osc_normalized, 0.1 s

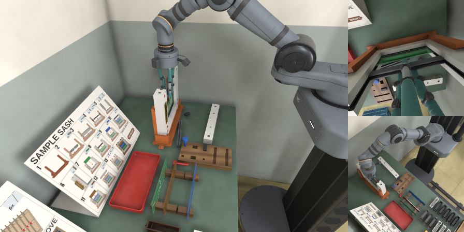R 641 -179 958, 0 1 -100, 45 -89 -1, 22. Base. Camera 478 600 1468, 14 -76 -64, -99 -15 -3

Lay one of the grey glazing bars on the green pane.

[0.000, 0.000, -0.069, 0.000, 0.000, 0.000, 1.00, 0.000, 0.000, 0.000]
